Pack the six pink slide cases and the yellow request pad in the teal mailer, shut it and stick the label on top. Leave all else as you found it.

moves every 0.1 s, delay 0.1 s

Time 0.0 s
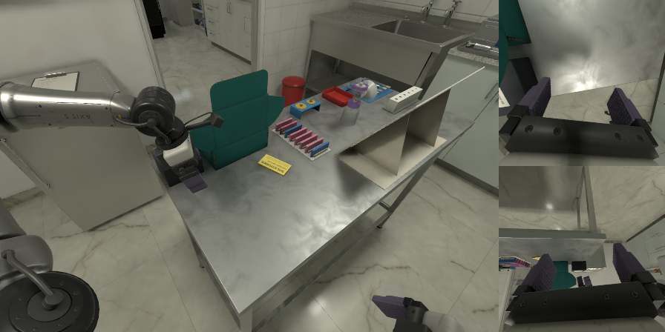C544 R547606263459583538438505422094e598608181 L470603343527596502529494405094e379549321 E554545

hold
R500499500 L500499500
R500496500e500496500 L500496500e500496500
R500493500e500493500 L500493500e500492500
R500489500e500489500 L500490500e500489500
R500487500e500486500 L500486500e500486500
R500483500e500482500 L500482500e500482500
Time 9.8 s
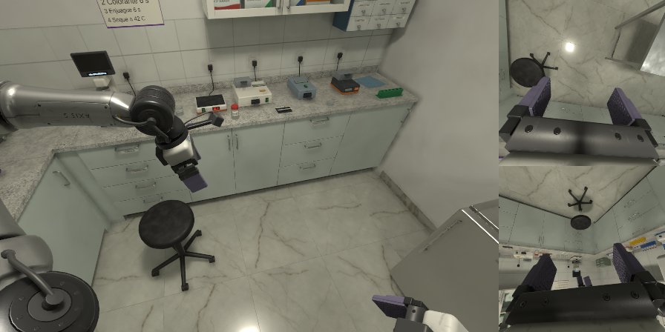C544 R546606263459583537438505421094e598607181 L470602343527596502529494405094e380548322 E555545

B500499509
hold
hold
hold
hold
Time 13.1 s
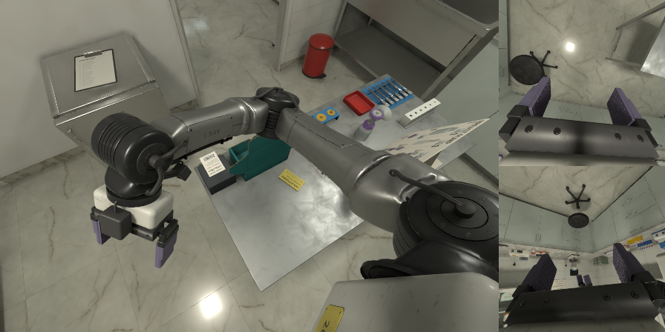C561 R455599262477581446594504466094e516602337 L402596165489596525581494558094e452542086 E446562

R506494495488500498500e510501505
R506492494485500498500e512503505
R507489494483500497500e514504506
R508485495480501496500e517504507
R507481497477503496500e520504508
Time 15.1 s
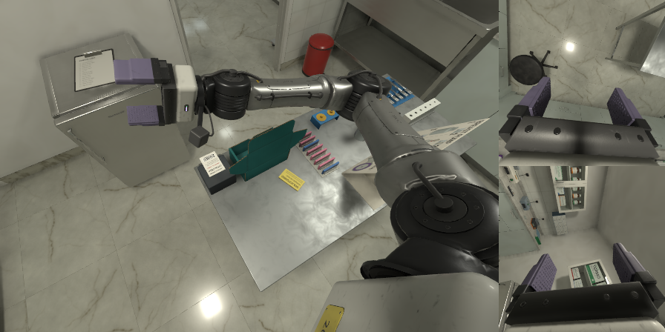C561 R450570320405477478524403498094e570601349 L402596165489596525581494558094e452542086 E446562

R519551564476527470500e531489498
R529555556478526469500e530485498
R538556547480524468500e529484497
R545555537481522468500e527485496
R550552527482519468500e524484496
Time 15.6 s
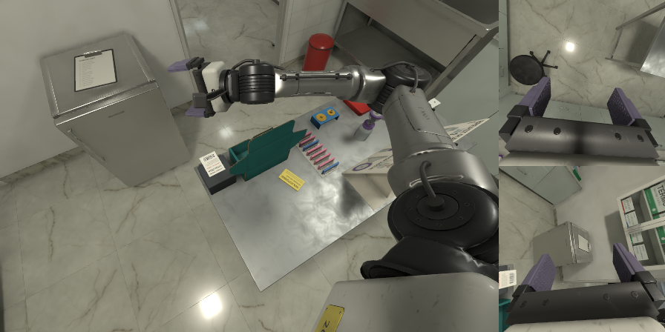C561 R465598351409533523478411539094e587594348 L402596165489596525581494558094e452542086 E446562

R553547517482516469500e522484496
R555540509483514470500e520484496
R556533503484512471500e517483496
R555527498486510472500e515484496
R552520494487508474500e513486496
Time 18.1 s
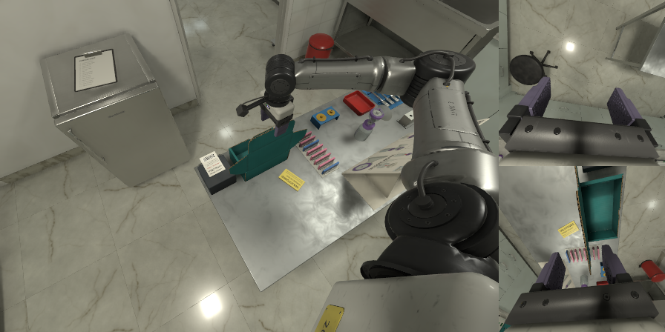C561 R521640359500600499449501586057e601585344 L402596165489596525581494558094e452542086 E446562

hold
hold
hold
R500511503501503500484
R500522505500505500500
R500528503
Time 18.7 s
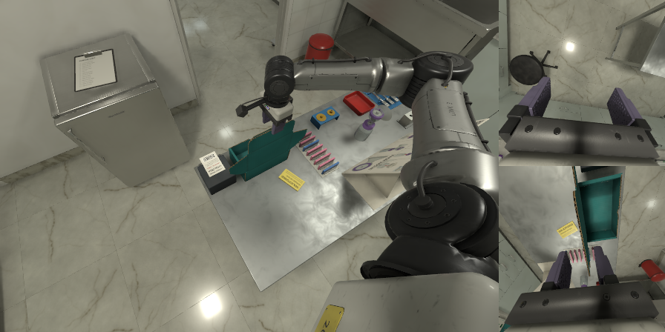C561 R521642359500600500450500587040e600586344 L402596165489596525581494558094e452542086 E446562

R501528501
R500525500
R500521500
R500512500
hold
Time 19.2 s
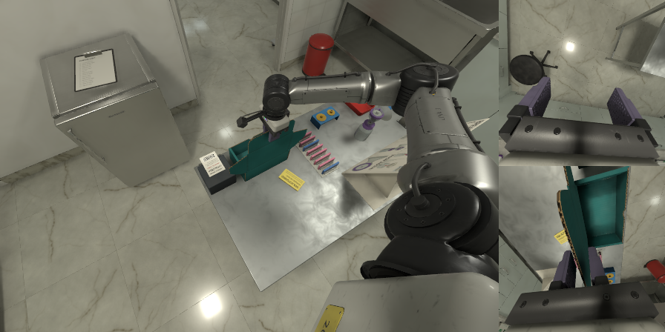C561 R521656360500600499452501588024e599592344 L402596165489596525581494558094e452542086 E446562

hold
R500500500501500500476
hold
hold
hold
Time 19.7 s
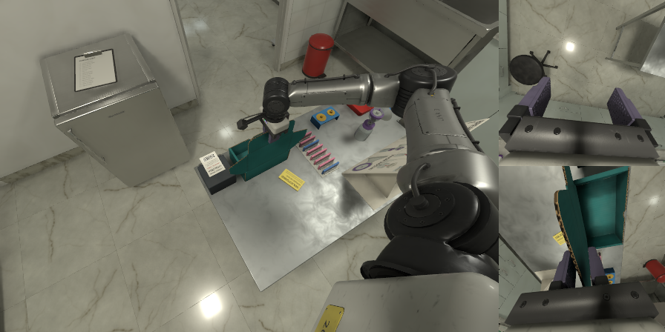C561 R521657360500600500452500588024e598592344 L402596165489596525581494558094e452542086 E446562

hold
hold
hold
hold
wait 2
R500487500499501500500
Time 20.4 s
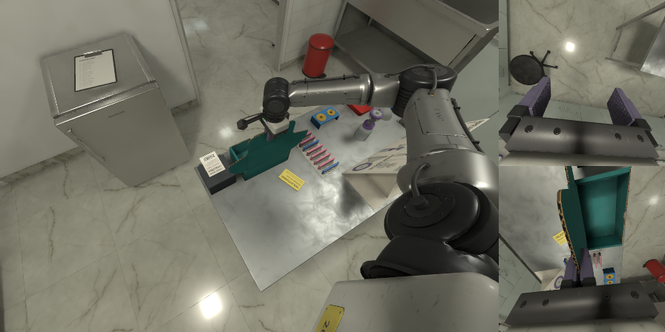C561 R521657360500600500452500588002e599592344 L402596165489596525581494558094e452542086 E446562

R500476500499503500500
R499479500500509500500
R498490499501514500500
R498496498500517500500
R498497498500519500500
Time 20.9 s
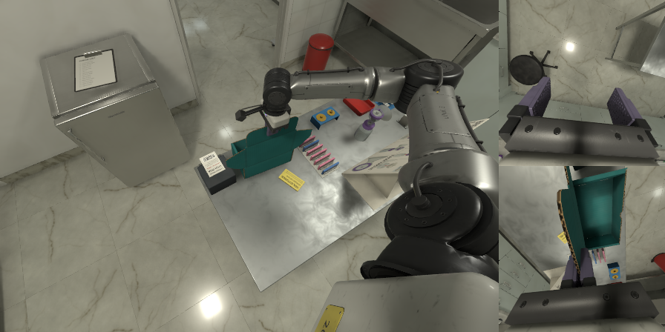C561 R520650360500600500464500593002e599590344 L402596165489596525581494558094e452542086 E446562

R498497498500519500500
R498498498500519500500
R498498498500519501500
R498498498500519501500
R499498498500519500500
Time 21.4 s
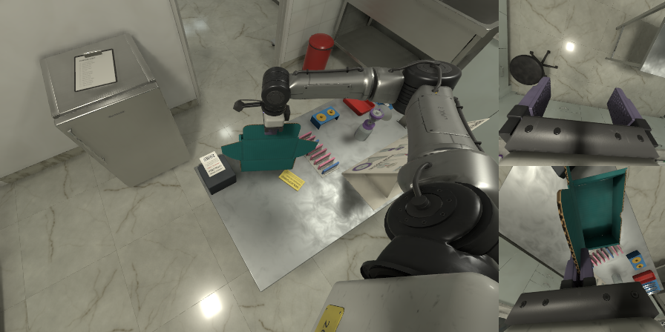C561 R519649359500600500499500600002e599590344 L402596165489596525581494558094e452542086 E446562

R498497498500519500500
R498497498501518500500
R498498498500518500500
R496499496500519500500
R495499494500519500500
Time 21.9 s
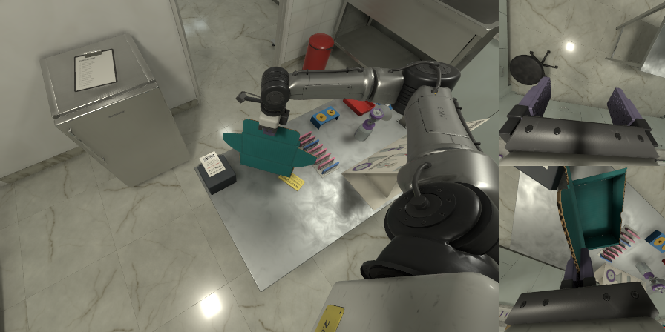C561 R518647358500600500534500594002e598591344 L402596165489596525581494558094e452542086 E446562

R493499493500519500500
R493499492500519500500
R492499491500519500500
R492500490500519500500
R492500491500519500500
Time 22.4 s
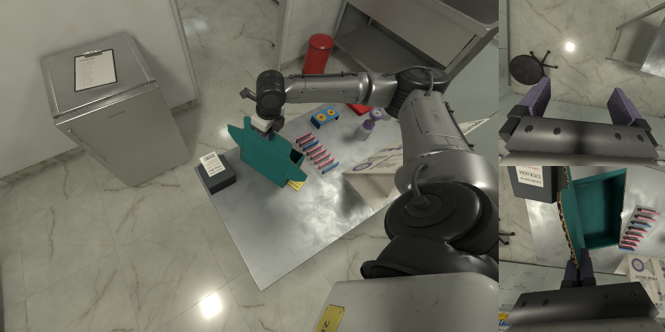C561 R515647353500600500566500576002e596595344 L402596165489596525581494558094e452542086 E446562

R492500491500518500500
R492500490500518500500
R492499490500519500500
R492499491500519500500
R492500491500519500500
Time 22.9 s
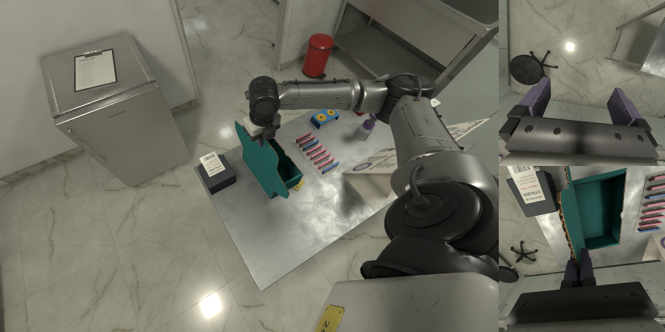C561 R510647348500600500588500548002e592599344 L402596165489596525581494558094e452542086 E446562

R492500491500519500500
R492500491500519500500
R493500492501519500500
R493501492501518500500
R494501493500518500500
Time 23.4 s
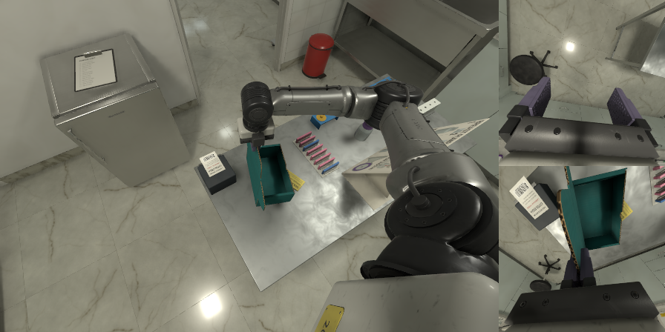C561 R506647344500600500599500513002e588604344 L402596165489596525581494558094e452542086 E446562

R494501493499519500500
R495501494500519500500
R495501494500519500500
R495501494500519500500
R495501493500519500500
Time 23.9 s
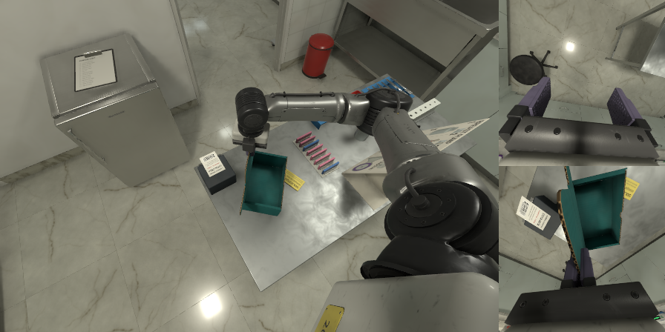C561 R503648340500600500597500478002e585609343 L402596165489596525581494558094e452542086 E446562

R494501493500519500500
R494501494500519500500
R494501494500519500500
R495501493500518500500
R495501493500518499500
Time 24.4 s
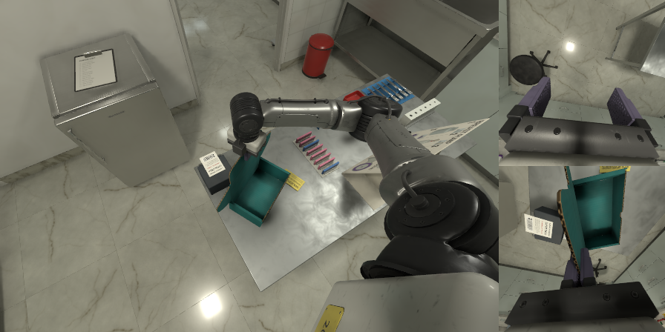C561 R500648336500600500583500444002e581613341 L402596165489596525581494558094e452542086 E446562

R495501494500519499500
R495501494500519500500
R495501494500518500500
R495500495500515500500
R496500497500510500500
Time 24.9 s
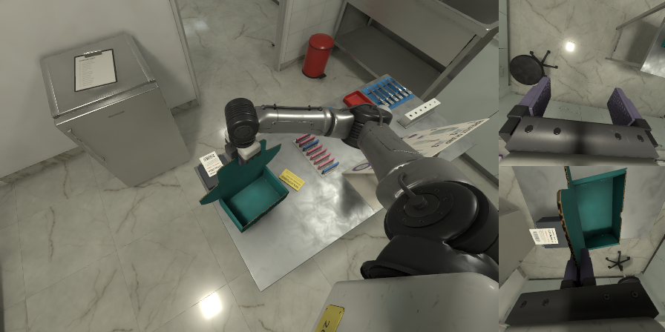C561 R497649333500600500559500419002e577618339 L402596165489596525581494558094e452542086 E446562

R499500498500505500500
hold
R500500500
R500500500500500500500
R500501500
R500510500
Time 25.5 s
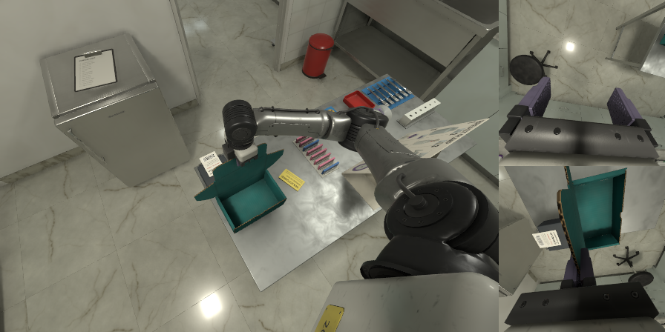C561 R496649332500600500550500414002e576620339 L402596165489596525581494558094e452542086 E446562

R500520500
R500520500
R500513500500500500522
hold
R500502500
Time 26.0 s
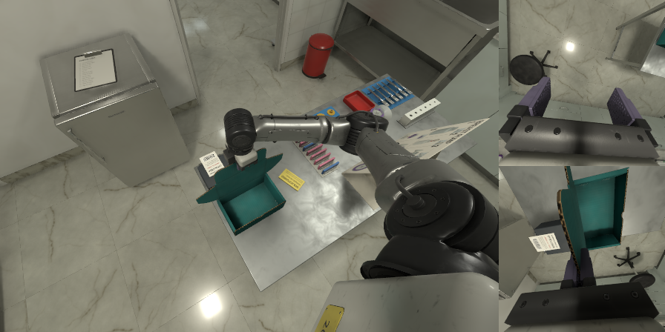C561 R496657332500600500550500414002e577622337 L402596165489596525581494558094e452542086 E446562

hold
hold
hold
hold
hold
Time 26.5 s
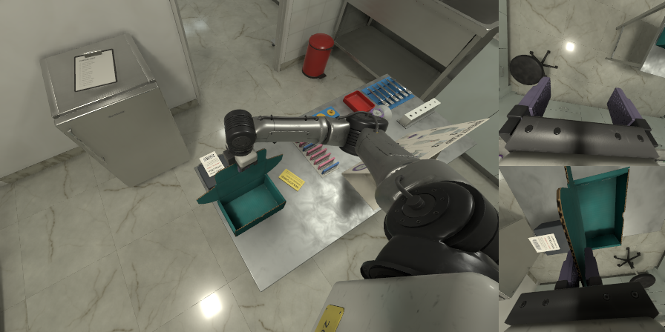C561 R496657332500600500550500414013e577622337 L402596165489596525581494558094e452542086 E446562

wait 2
R500500500500500500540
R500500500500500500540
R500500500500500500540
R500500500500500500540
R500500500500500500540
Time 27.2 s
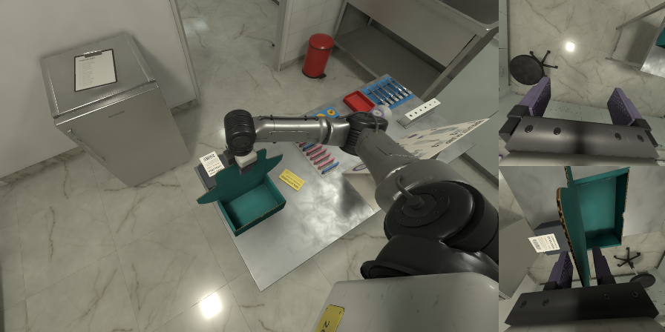C561 R496657332500600500550500414035e577622337 L402596165489596525581494558094e452542086 E446562

R500500500500500500540
R500500500500500500540
R500500500500500500532
hold
hold
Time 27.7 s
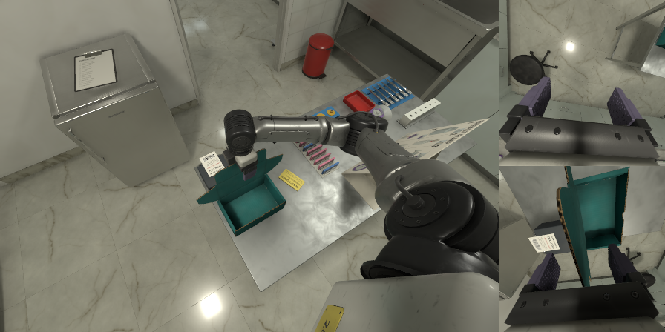C561 R496657332500600500550500414084e577622337 L402596165489596525581494558094e452542086 E446562

hold
hold
R500494500
R500484500
R500475500
R500471500
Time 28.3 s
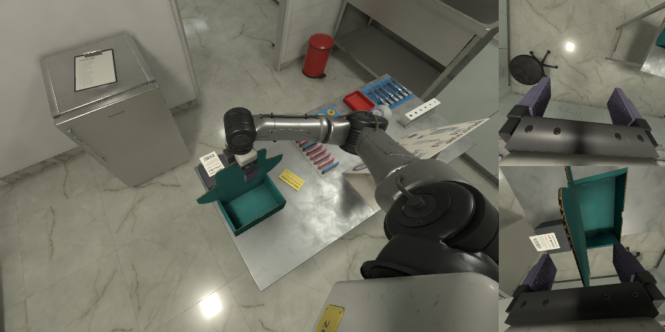C561 R496654332500600500550500414094e577622337 L402596165489596525581494558094e452542086 E446562

R500472500
R500477500e497488508
R500485500e499486509
R500493501e501488507
Re501493504
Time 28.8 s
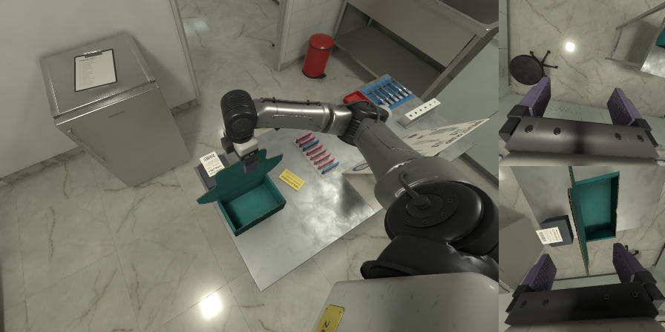C561 R496641332500600500550500414094e575616341 L402596165489596525581494558094e452542086 E446562

R500500500
hold
hold
R500486500e498493504
R501473501500500500460e498479511
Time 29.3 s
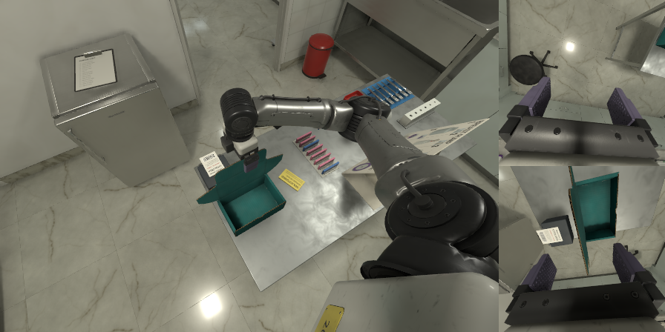C561 R496640332500600500550500414094e575614342 L402596165489596525581494558094e452542086 E446562

R507471508501500499460e505466515
R516479515502500497460e513469511
R525495524503500495500e523478504
R532511531503500493460
R535519534504500492460
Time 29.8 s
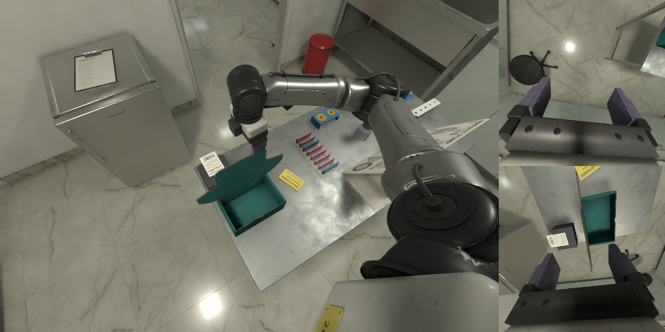C561 R504631340505600504550500414076e580601347 L402596165489596525581494558094e452542086 E446562

R535521534504500493460
R533523533504500493460
R533524533505500493463
R532526532505500494500
R532528531504500494500
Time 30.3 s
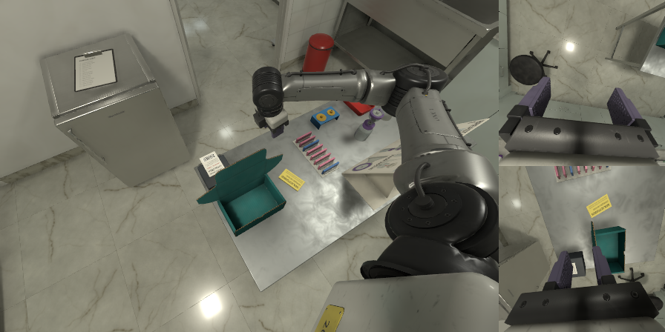C561 R523643358519598511550500414031e594593345 L402596165489596525581494558094e452542086 E446562

R531529530504500494500
R530530529504499494500
R529532528504499494500
R528533528504500494500
R527534527504500494500
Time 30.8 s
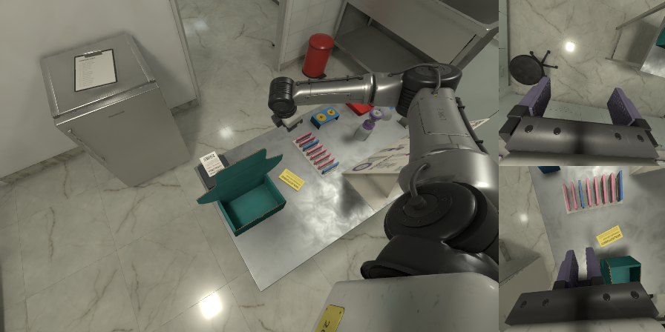C561 R540660374530594518551500414017e600591343 L402596165489596525581494558094e452542086 E446562

R527534527504500494500
R526535526503500495500
R525536525503500495500
R525538525504500495500
R524538524504500495500
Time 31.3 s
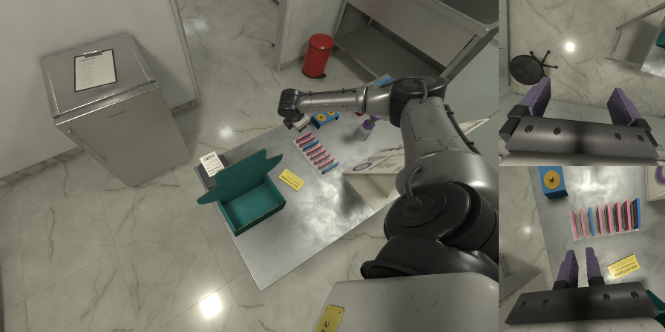C561 R553677387539589522551500414017e599598342 L402596165489596525581494558094e452542086 E446562

R523538523503500495500
R522536522503500496500
R517529518503499497500
R511520512502499497500
R505511506
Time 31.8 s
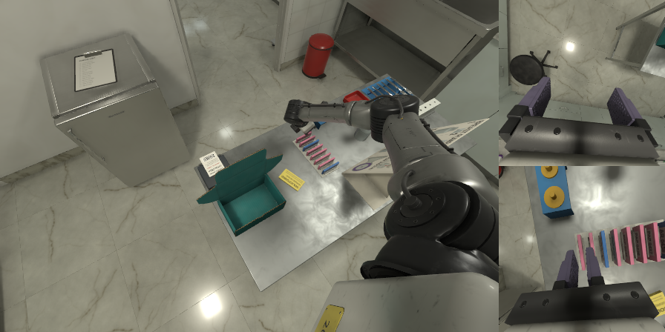C561 R567697400547584528551500414017e592610340 L402596165489596525581494558094e452542086 E446562

hold
R499501501
hold
hold
hold
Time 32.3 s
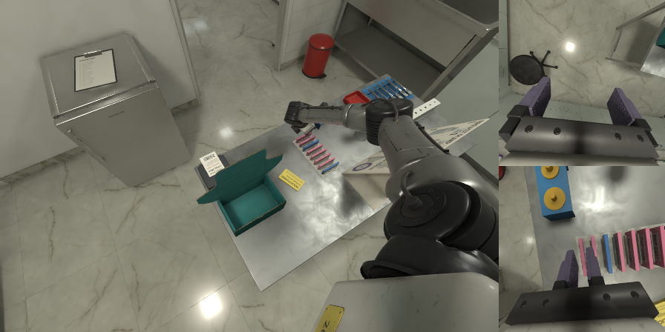C561 R567699401547583528551500414017e590613339 L402596165489596525581494558094e452542086 E446562

R501512502500501500500
R502524505500502500500
R500529503
R500526502501501500500
R501520501
R500514500
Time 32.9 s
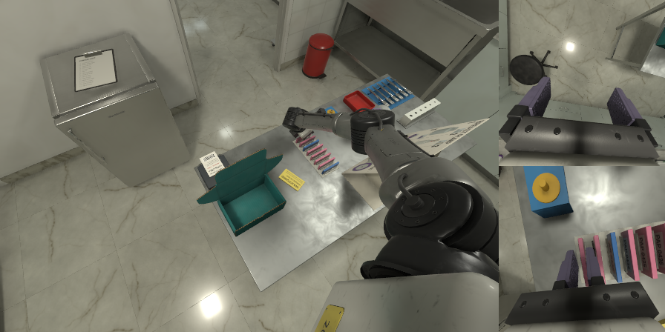C561 R568710403548583527549500413017e581621337 L402596165489596525581494558094e452542086 E446562

hold
R500502500
hold
R500500500500500500483
hold
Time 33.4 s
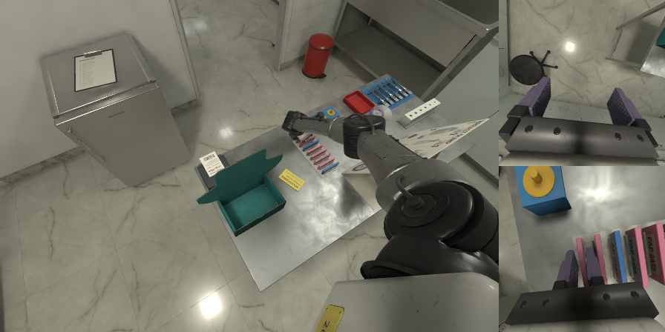C561 R568714403548583528549500413017e578624336 L402596165489596525581494558094e452542086 E446562

R500500500
hold
hold
hold
hold
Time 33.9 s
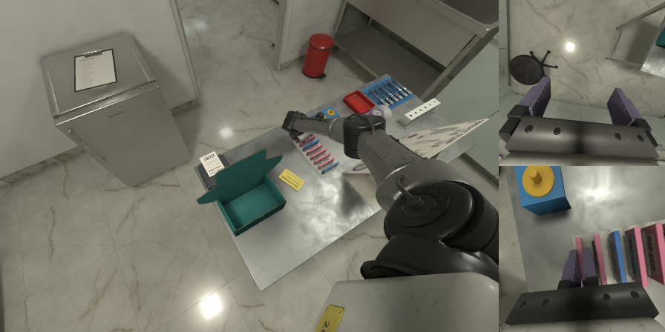C561 R568714403548583527549500413007e578624336 L402596165489596525581494558094e452542086 E446562

hold
R500485500
R501471498500499500500e527476509
R508470486500494501500e542467507
R514477468500488501500e550462503
R518485455500484501500
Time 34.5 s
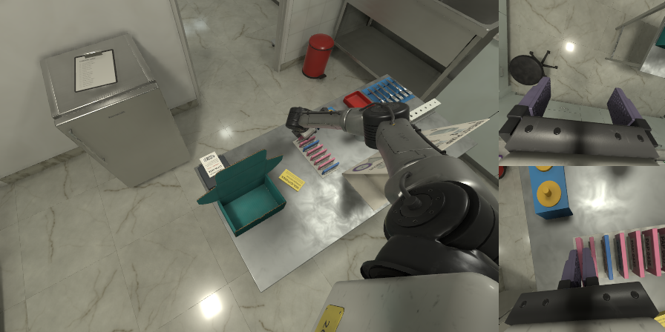C561 R569703399545583531555501416007e589615338 L402596165489596525581494558094e452542085 E446562

R519490451500482502500
R518491450499481502500
R514492450499481501500
R504491454500481502500
R492491459500481502500
